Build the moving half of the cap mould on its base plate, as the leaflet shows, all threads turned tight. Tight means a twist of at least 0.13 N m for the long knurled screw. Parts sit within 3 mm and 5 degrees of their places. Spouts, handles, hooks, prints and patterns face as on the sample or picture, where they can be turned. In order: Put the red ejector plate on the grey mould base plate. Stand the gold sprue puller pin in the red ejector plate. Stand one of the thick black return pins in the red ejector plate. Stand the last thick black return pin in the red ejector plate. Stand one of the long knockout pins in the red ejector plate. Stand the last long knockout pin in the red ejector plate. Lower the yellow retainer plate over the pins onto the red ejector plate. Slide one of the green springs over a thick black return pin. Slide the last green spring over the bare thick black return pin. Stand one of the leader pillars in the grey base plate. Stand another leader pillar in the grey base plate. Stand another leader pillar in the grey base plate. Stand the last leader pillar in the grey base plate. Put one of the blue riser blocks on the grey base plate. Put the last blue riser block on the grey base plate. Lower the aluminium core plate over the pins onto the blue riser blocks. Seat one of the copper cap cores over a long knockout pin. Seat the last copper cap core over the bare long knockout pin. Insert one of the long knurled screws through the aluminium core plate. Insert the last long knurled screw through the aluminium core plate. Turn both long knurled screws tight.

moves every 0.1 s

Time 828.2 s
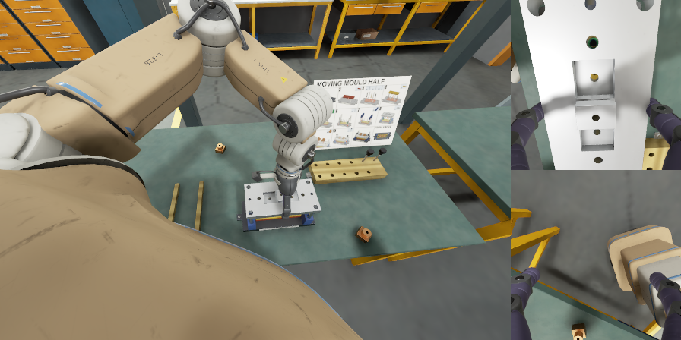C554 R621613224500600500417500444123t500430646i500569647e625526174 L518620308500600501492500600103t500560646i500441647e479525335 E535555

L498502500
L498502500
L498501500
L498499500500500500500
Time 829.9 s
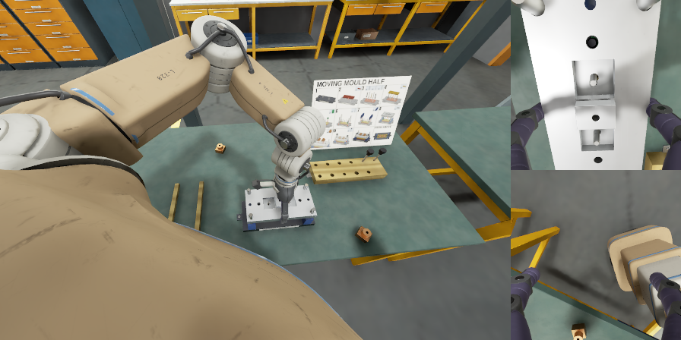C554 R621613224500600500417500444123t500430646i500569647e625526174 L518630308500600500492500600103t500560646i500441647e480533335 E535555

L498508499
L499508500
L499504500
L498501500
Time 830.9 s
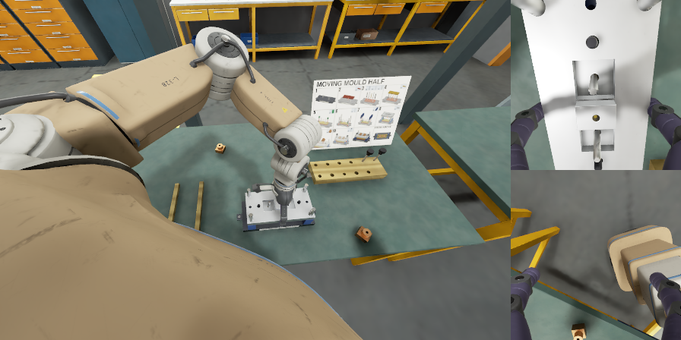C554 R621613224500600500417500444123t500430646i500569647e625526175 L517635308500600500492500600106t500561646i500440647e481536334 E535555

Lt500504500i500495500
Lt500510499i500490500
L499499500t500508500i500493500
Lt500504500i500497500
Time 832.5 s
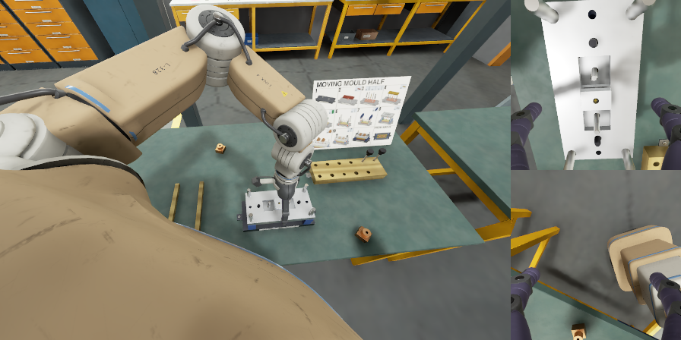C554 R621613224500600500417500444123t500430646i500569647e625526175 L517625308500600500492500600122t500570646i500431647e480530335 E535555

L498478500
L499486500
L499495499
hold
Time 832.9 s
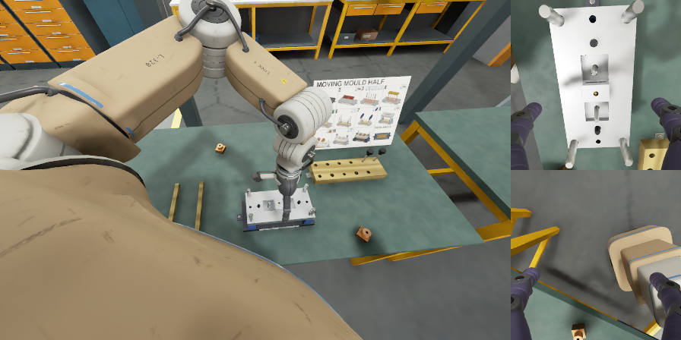C554 R621613224500600500417500444123t500430646i500569647e625526175 L518620308500600500492500600122t500570646i500431647e479526335 E535555

L498499500
L497498501t500494500i500506500
L494491505500501500500t500488500i500512500
L490483511500502500500t500489500i500512500
L481483523500503500500t500492500i500511500
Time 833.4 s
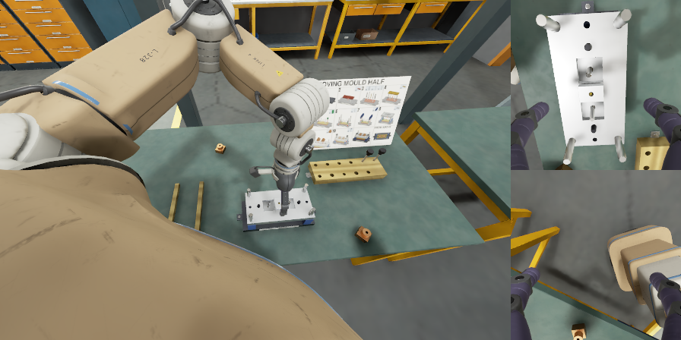C554 R621613224500600500417500444123t500430646i500569647e625526175 L516616311500600500494500600102t500560646i500441647e475523337 E535555

L472488534500504500500t500495500i500512500
L467493540499505500500t500495500i500512500e458492514
L465497543500506500500t500494500i500512500
L466501543501506500500t500493500i500512500
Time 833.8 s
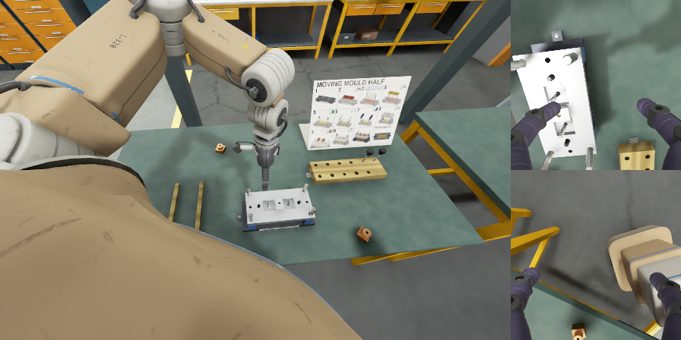C554 R621613224500600500417500444123t500430646i500569647e625526175 L503613328500600500501500600082t500553646i500454647e457519343 E535555

L467504541500505500500t500492500i500512500
L466506542500505500500t500492500i500511500
L465507543501505500500t500492500i500505500
L465509543501506500500t500492500i500504500e475502500
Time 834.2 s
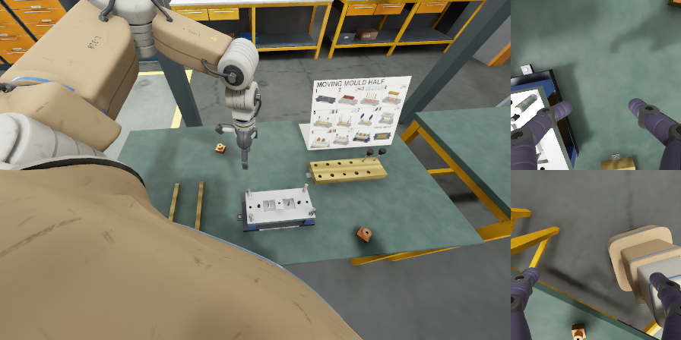C554 R622613224500600500417500444123t500430646i500569647e625526174 L489616346500600500509500600060t500543646i500466647e441522345 E535555

L466511542501506500500t500489500e479505500
L467511541501506500500t500492499i500515497
L467513540501505500500t500497500i500501500e486514500
L467515540501505500500t500492499i500511498e491515500
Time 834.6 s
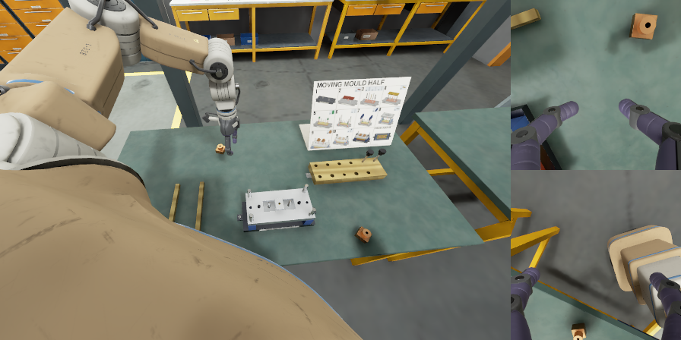C554 R622613224500600500417500444123t500430646i500569647e625526174 L475622365500600499517501598042t500533646i500475646e432525345 E535555

L468517539501506500500t500499500i500494501e496518501
L469519537501505501500e502520503
L472521534501505500500e507523502
L479521527501504500500e512522501
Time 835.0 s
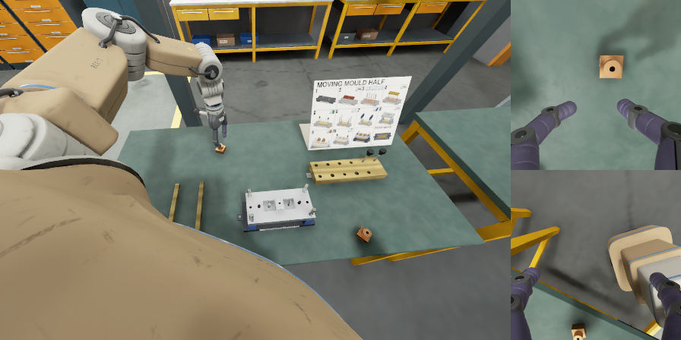C554 R622613224500600500417500444123t500430646i500569647e625526174 L462631382500600499525501597045t500532645i500470646e432534345 E535555

L484520520502503500500
L491517511
L495513504
L498507500
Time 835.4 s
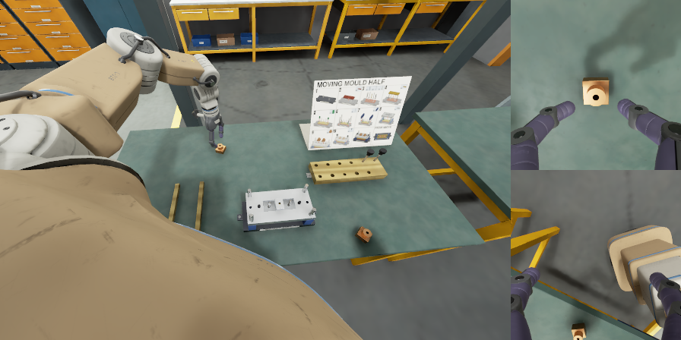C554 R622613224500600500417500444123t500430646i500569647e625526174 L457639388500600500527500596047t500532645i500469646e435540345 E535555

hold
L500499499500500500500
hold
hold
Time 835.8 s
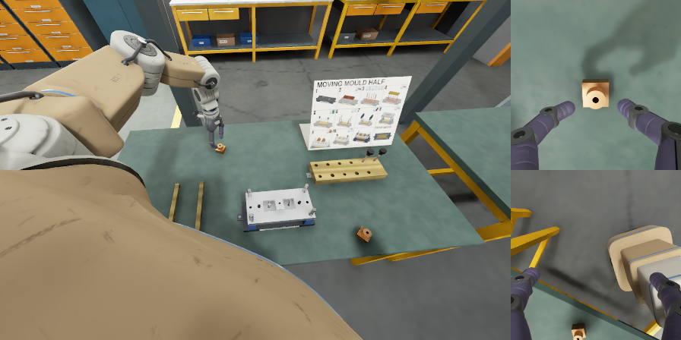C554 R622613224500600500417500444123t500430646i500569647e625526174 L457640388500600500527500596047t500532645i500469646e436541345 E535555

hold
hold
L500498498
L501498498
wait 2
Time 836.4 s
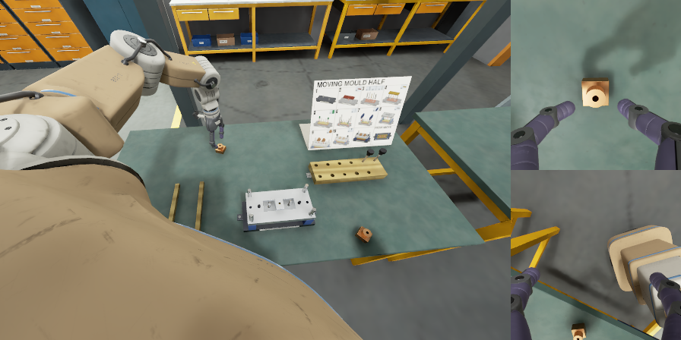C554 R622613224500600500417500444123t500430646i500569647e625526174 L458639388500600500527500596047t500532645i500469646e436541345 E535555

hold
L499504499500501500500
L499509499500502500500
L500511498500502500500
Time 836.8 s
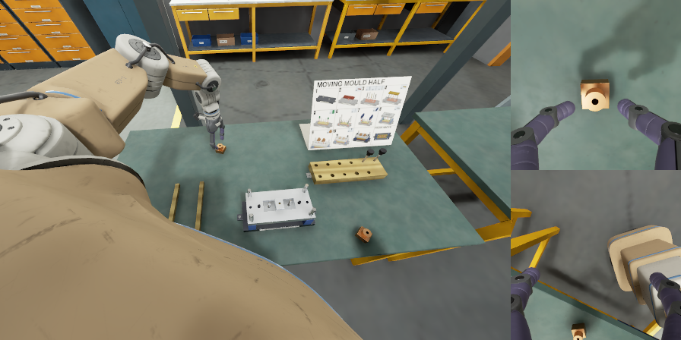C554 R622613224500600500417500444123t500430646i500569647e625526174 L458642388500600500529500596047t500532645i500469646e437542345 E535555

L500511498500502500500
L500511499
L499513499
L499514499
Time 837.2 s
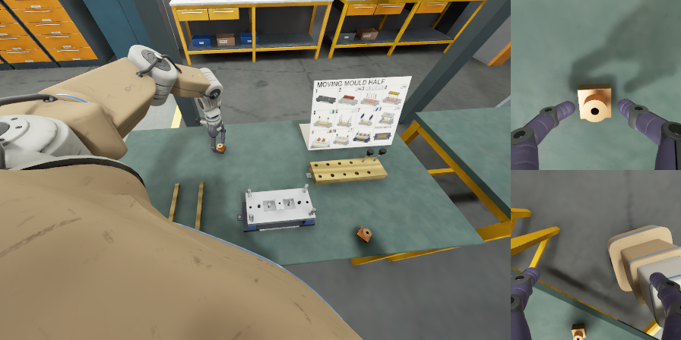C554 R622613224500600500417500444123t500430646i500569647e625526174 L458648388500600500531500595047t500532645i500469646e440547345 E535555

L499513498
L499507498
hold
hold
hold
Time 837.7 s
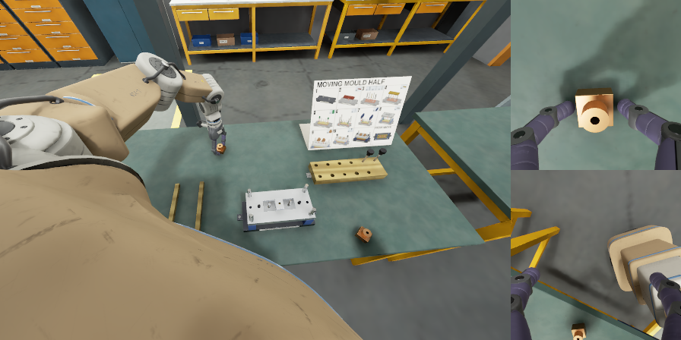C554 R622613224500600500417500444123t500430646i500569647e625526174 L458651388500600500531500595047t500532645i500469646e442550344 E535555

L499498498501500500500t500496500i500505500
hold
hold
L499499499t500496500i500505500
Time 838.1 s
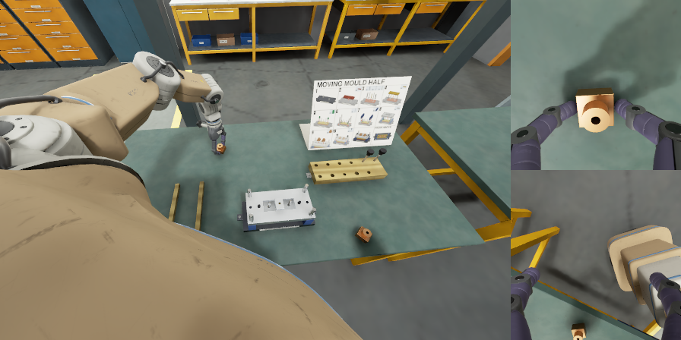C554 R622613224500600500417500444123t500430646i500569647e625526174 L458651388500600501531500595039t500529646i500473646e441549344 E535555

Lt500496500i500505500
Li500499500
Lt500495499i500509498
Lt500482494i500528489
Lt500471487i500544476
Lt500467484i500547472
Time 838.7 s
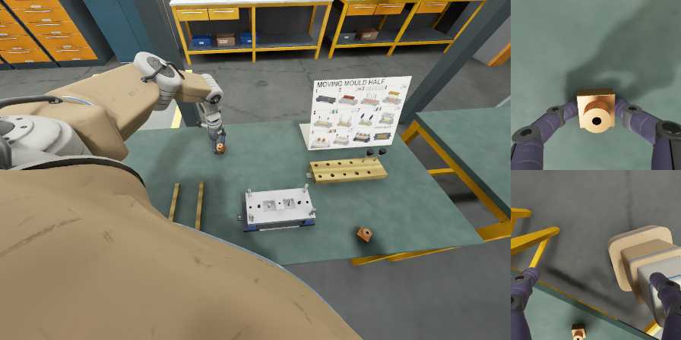C554 R622613224500600500417500444123t500430646i500569647e625526174 L458652388500600500531500595031t500525645i500477646e441549344 E535555

L500497499t500466483
L500493499
L499488498t500467484i500547472
L499483498
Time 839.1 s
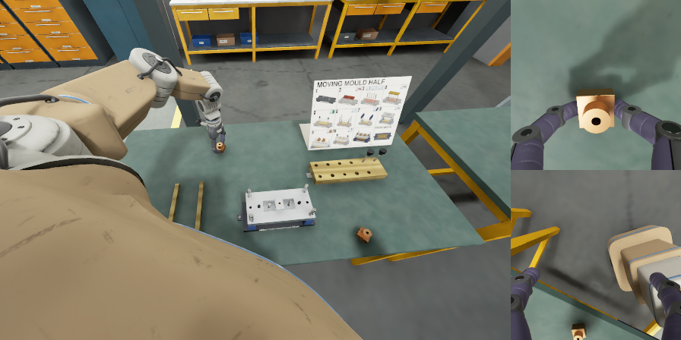C554 R622613224500600500417500444123t500430646i500569647e625526174 L458649388500600501531499595031t500524645i500477646e440548344 E535555

L500480499
L500486498
L499494498
hold
hold
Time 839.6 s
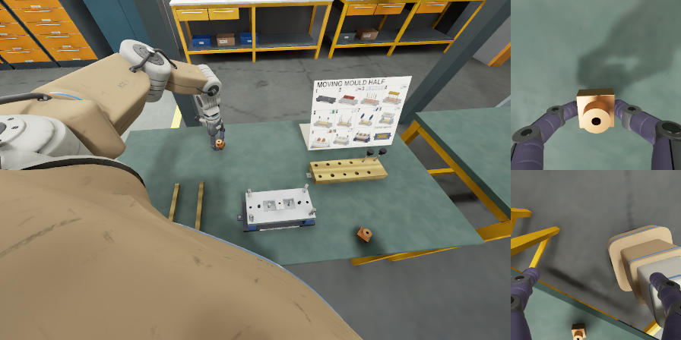C554 R622613224500600500417500444123t500430646i500569647e625526174 L458645388500600501531499595031t500524645i500477646e438544345 E535555

L503487495
L506477489500499500500
L513471478500497500500
L519469468500495500500
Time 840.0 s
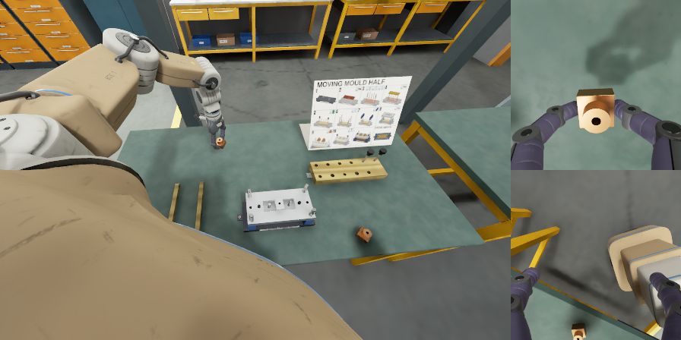C554 R622613224500600500417500444123t500430646i500569647e625526174 L461638383500600501529499596031t500524645i500477646e432538345 E535555

L524470462499495500500
L526473459499495500500
L527475458499494500500
L527478457499494500500e508488501
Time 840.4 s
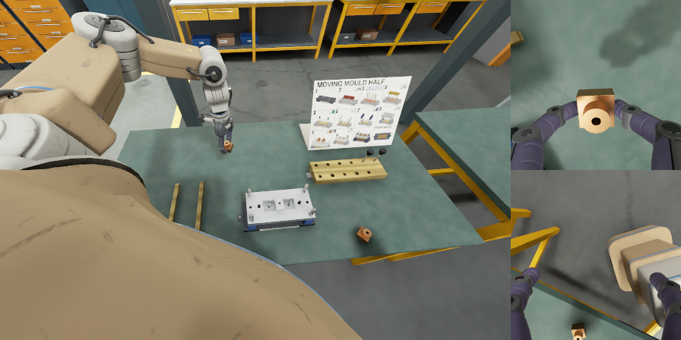C554 R622613224500600500417500444123t500430646i500569647e625526174 L472626366500600501521499598031t500524645i500477646e428533345 E535555

L528480457499494499500e514489501
L528481455499494499500e520486501
L528482455498494500500e525487502
L529483455498494500500e531485501
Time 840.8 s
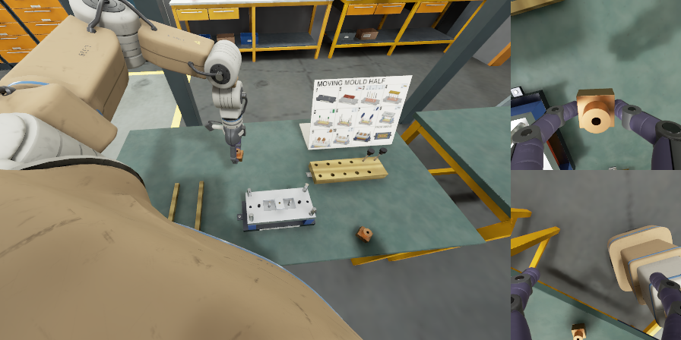C554 R622613224500600500417500444123t500430646i500569647e625526174 L484618348500600501512499599031t500524645i500477646e435526345 E535555

L530486454499494500500e535484500
L528488454499494500500e537489498
L529489453499493499500e539492496
L528492453499493499500e546488490
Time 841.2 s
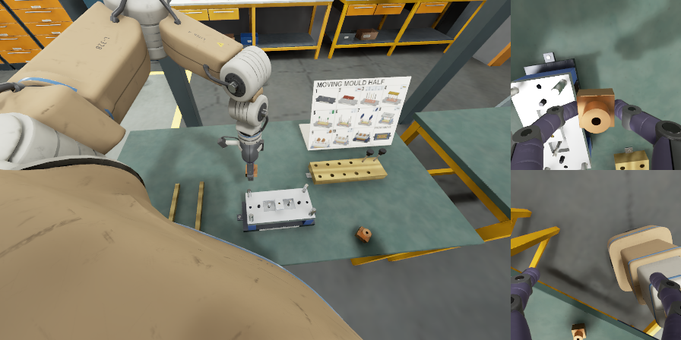C554 R622613224500600500417500444123t500430646i500569647e625526174 L497614328501600501502499600031t500524645i500477646e451521344 E535555

L527496456499494500500e546490488
L525500459499494500500e544499487
L520507467499495499500e535508489
L514512476499497499500e525510492
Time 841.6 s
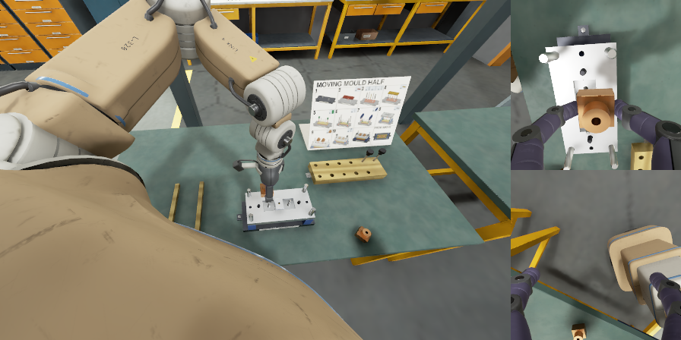C554 R622613224500600500417500444123t500430646i500569647e625526175 L507615311501600501494499600031t500524645i500477646e469520339 E535555

L506514487
L501512495500499500500
L499506499
hold
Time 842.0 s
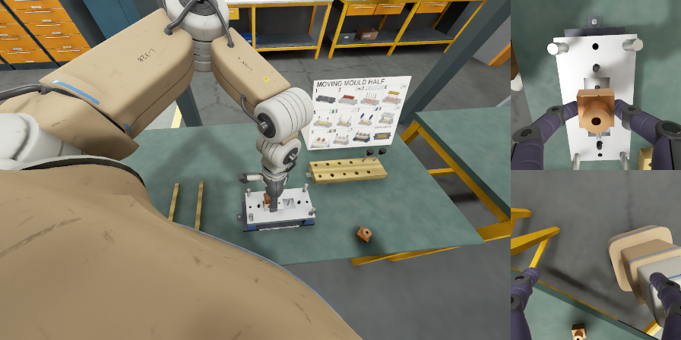C554 R621613224500600500417500444123t500430646i500569647e625526175 L509620307500600500492500600031t500524645i500477646e474524337 E535555

hold
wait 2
L498498500
L497498501
hold
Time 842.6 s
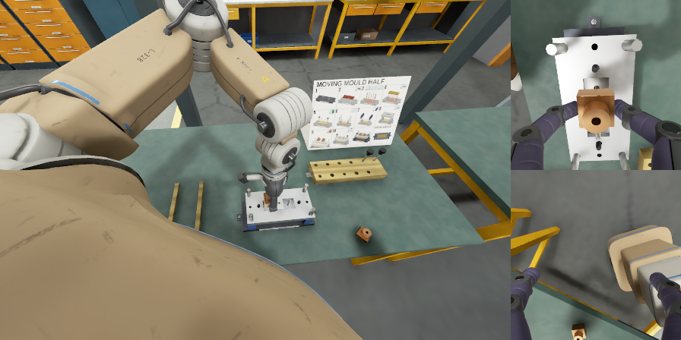C554 R621613224500600500417500444123t500430646i500569647e625526175 L509620307501600500492500600031t500524645i500477646e474524338 E535555

hold
hold
L499500500
L499503500
L498504500499500499500
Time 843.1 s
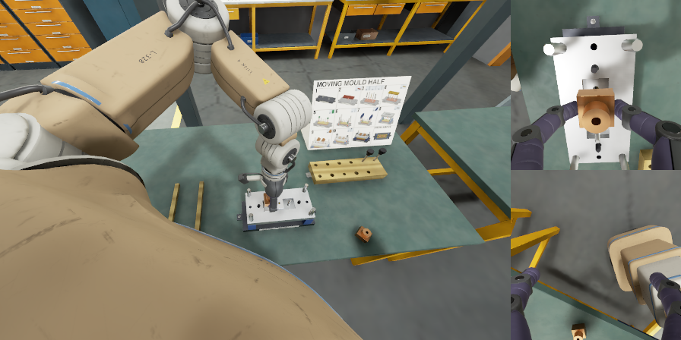C554 R622613224500600500417500444123t500430646i500569647e625526175 L509621307501600500492500600031t500524645i500477646e474525338 E535555

L498504500
L498504500
L499503499
L499503499
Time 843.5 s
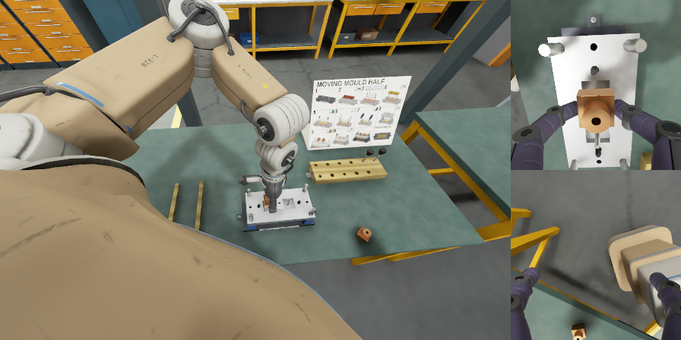C554 R622613224500600500417500444123t500430646i500569647e625526175 L509624307501600499492501600031t500524645i500477646e473527338 E535555

L498503499
L498504500
L499503500
L499501500
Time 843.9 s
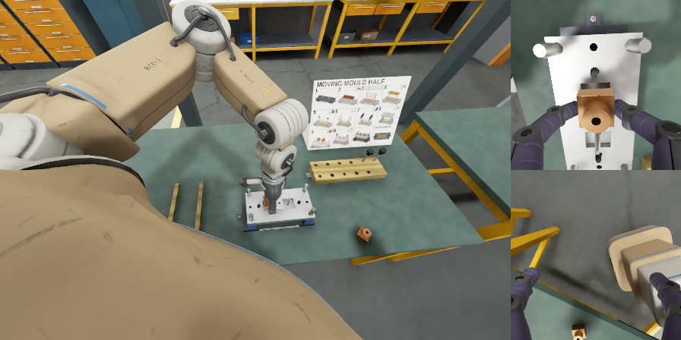C554 R622613224500600500417500444123t500430646i500569647e625526175 L509626307501600499492501600031t500524645i500477646e474529338 E535555

hold
L498498499
hold
hold
L499502500
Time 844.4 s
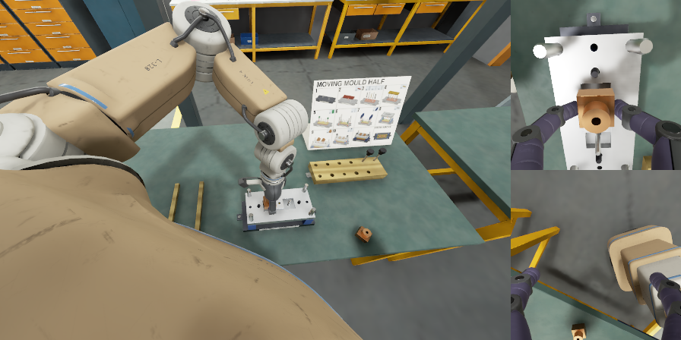C554 R622613224500600500417500444123t500430646i500569647e625526175 L509626307501600499492501600031t500524645i500477646e474529338 E535555

L499507500
L498507500
L498504500
L499503500
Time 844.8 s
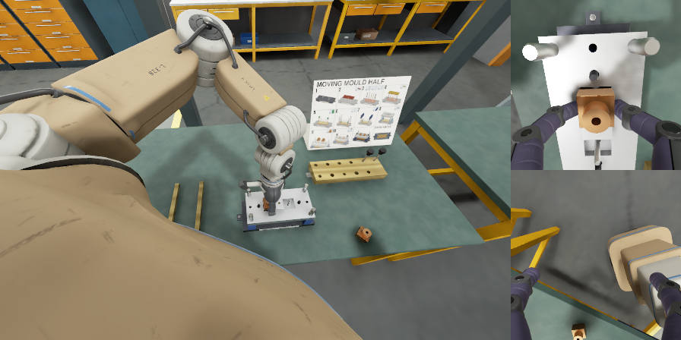C554 R622613224500600500417500444123t500430646i500569647e625526175 L509630308501600499492501600031t500524645i500477646e474532338 E535555

L499503499
L498501499
hold
hold
Lt500474489i500538481
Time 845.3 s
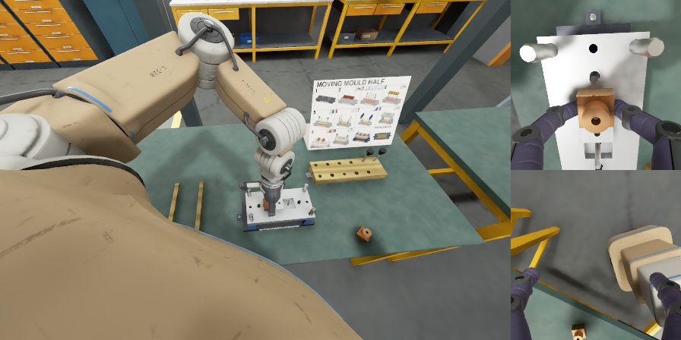C554 R622613224500600500417500444123t500430646i500569647e625526175 L509630307501600499492501600032t500525645i500477646e474532338 E535555

Lt500491497i500514496
Lt500501500i500499500
L499498500t500503500i500497500
L499495500
L499492500
L498491499
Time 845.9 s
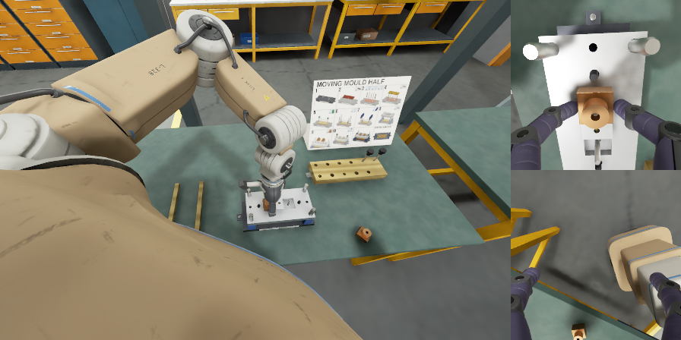C554 R622613224500600500417500444123t500430646i500569647e625526175 L509629307501600499492501600038t500527645i500473646e474531338 E535555

L498491500t500499500
L498490500i500499500
L498491500t500500501
Lt500502501
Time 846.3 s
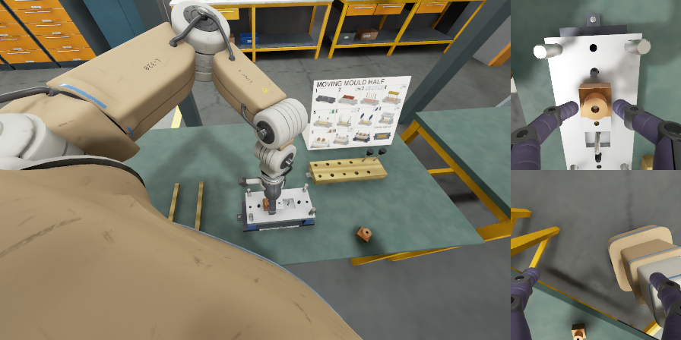C554 R622613224500600500417500444123t500430646i500569647e625526175 L509625308501600499492501600037t500527645i500473646e473529339 E535555

L499497499i500499501
hold
Li500499500
Lt500495500i500505500
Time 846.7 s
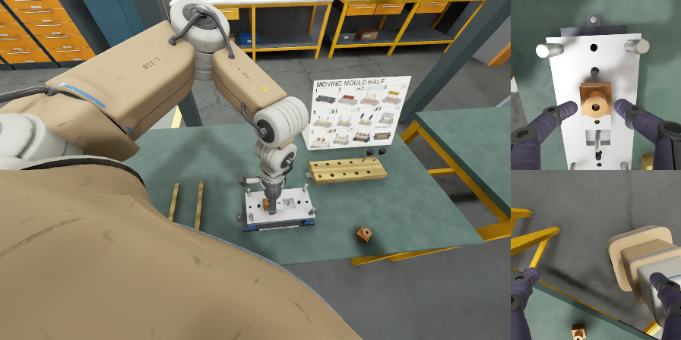C554 R622613224500600500417500444123t500430646i500569647e625526175 L509625307501600499492501600040t500529646i500472647e473528338 E535555

hold
Li500505500
Lt500497500i500505499
Lt500490497i500516495
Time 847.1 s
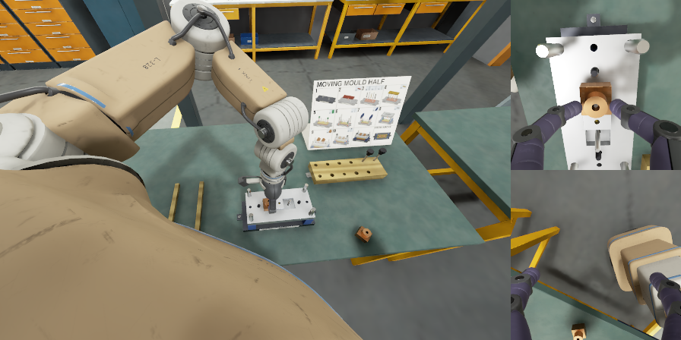C554 R622613224500600500417500444123t500430646i500569647e625526175 L509625307501600499492501600028t500523646i500478646e473528338 E535555

Lt500496499i500506498
Lt500501501i500498501
L498499500
Lt500502501i500497501
L498502500
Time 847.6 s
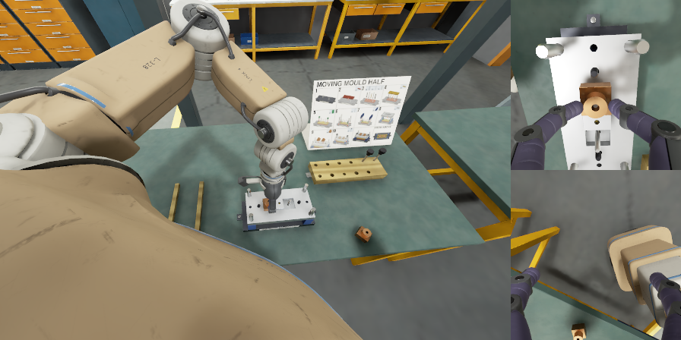C554 R622613224500600500417500444123t500430646i500569647e625526175 L509625307501600499492501600028t500522646i500478647e473528338 E535555

L499504500i500500501
L499504500t500499500i500501500
L499504499i500501500
L498505499
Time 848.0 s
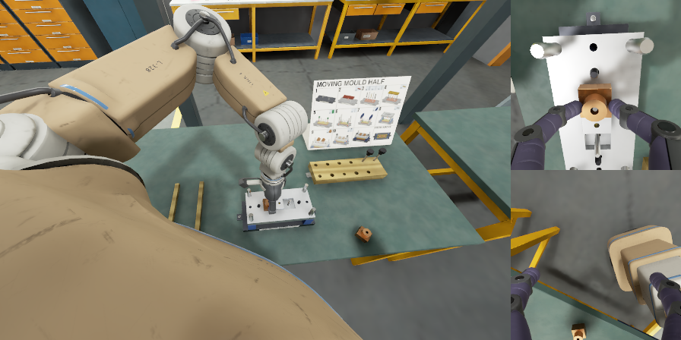C554 R622613224500600500417500444123t500430646i500569647e625526175 L509627308501600499492501600028t500522646i500478647e474530338 E535555

L498506500
L498506500
L498505500i500501500
L498505500t500499499
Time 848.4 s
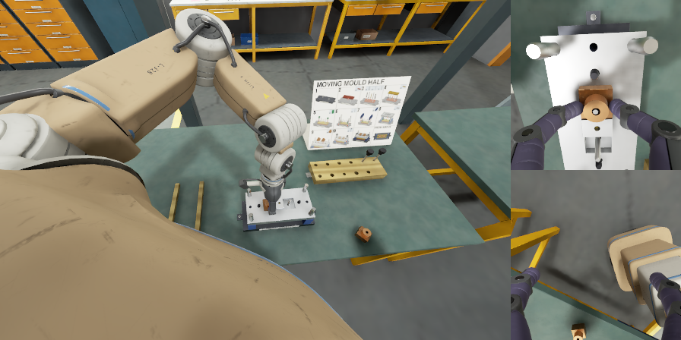C554 R622613224500600500417500444123t500430646i500569647e625526175 L509628308502600499492501600028t500523646i500479646e474531339 E535555

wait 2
Lt500496499i500503500
R498499501t500506500i500495500 Lt500494499i500506499
R494501509500499500500t500512500i500489500 L497500500501500500500t500496499i500503500
R489504519500498500500 L497497500t500501500i500499501
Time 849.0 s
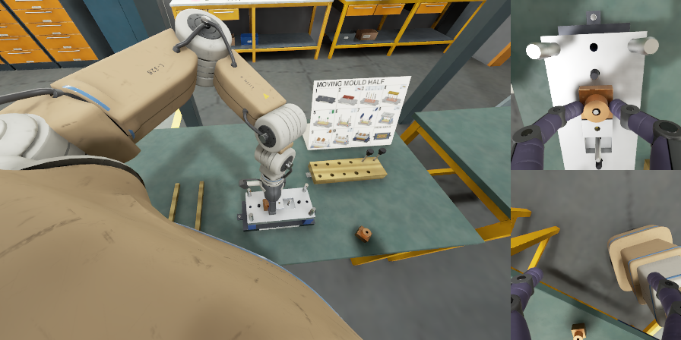C554 R621614226500600500417500444112t500435646i500564647e625526177 L509628308502600499492501600027t500523646i500479645e474531339 E535555

R483509532500497500500t500508499i500490499 L498496500t500503500i500496501
R479514540500496500500t500505500i500490500 L498494500t500505501i500494501
R476517543501496500500t500505500i500489500 L498487500i500496501
R475517544501496500500t500506500i500488500 L498481499
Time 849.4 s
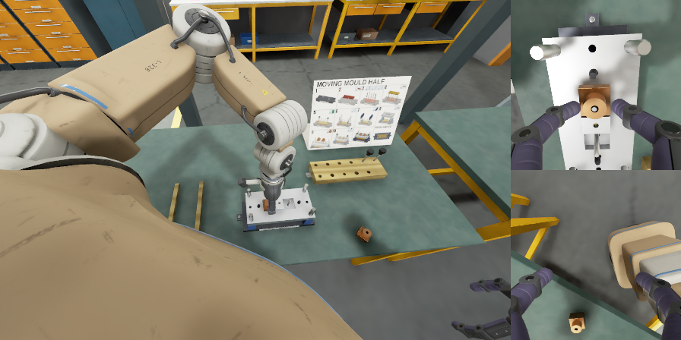C554 R613620242499600500420499439090t500445646i500551647e627527197 L509625308502600500492500600035t500526646i500475647e473529338 E535555

R475517544501496499500t500507500i500489500 L495478501e494481501
R475517545501496499500t500508500i500489500 L489478506
R476517545501496500500t500508500i500488500 L476482515
R475518546501495500500t500508500i500495500 L464486523
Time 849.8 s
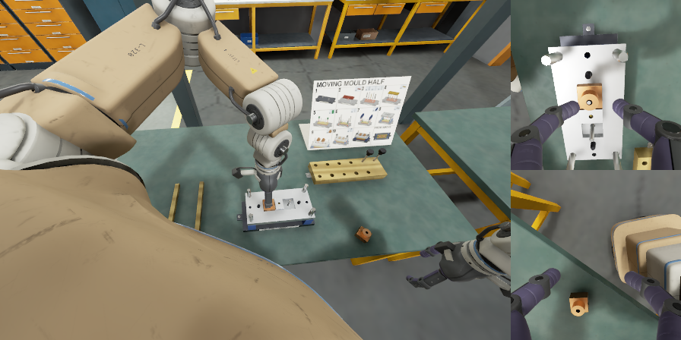C554 R603629262500600500424499435068t500454646i500538647e621532220 L504617311502600500492500600036t500527646i500474647e466522340 E535555

R476517545501495500500t500508500i500495500 L457489528
R477515543501496500500t500508500i500496500 L454491529500500501500
R481513535501497499500t500503500i500493499 L455492529
R485511528501497499500t500514498i500476494 L455493529e442497499
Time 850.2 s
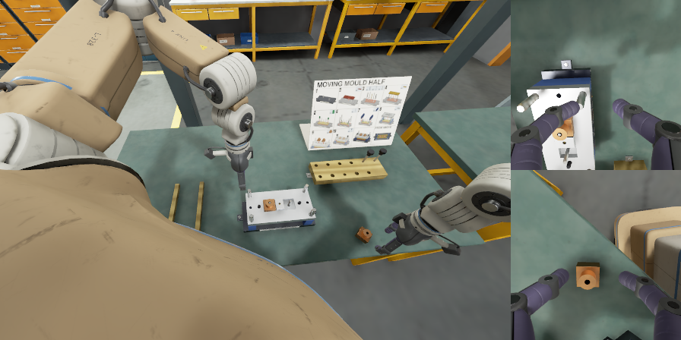C554 R594636281500600499429499430053t500463646i500532647e610538237 L486613324502600500492500600036t500527646i500474647e442520344 E535555

R490509519t500505500i500499500 L455494528e444500494
R494507511501499500500t500504500i500499500 L459495526e451504491
R498503504t500498501i500511502 L475497516e474502493
R500500500 L493498504e496500498
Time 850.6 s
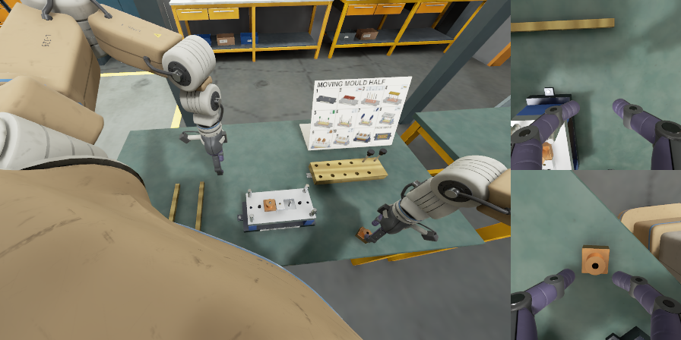C554 R591639287500600500430500428041t500468646i500527646e605541243 L470612335502600499492501600036t500527646i500474647e421520341 E535555

hold
hold
hold
hold
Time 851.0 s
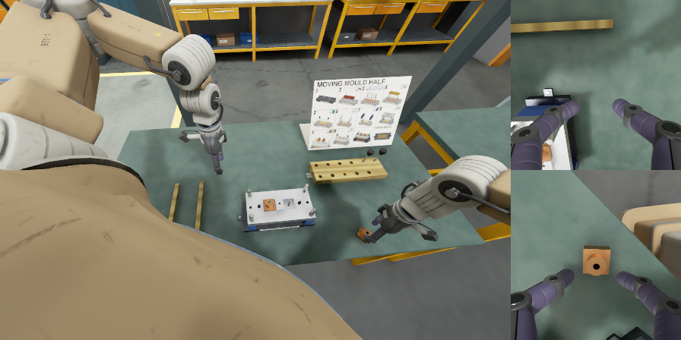C554 R591640287500600500430500429046t500468646i500531646e605541243 L469612335501600500492500600036t500527646i500474647e421520341 E535555

R500498498
R501498497 L501498498
hold
hold
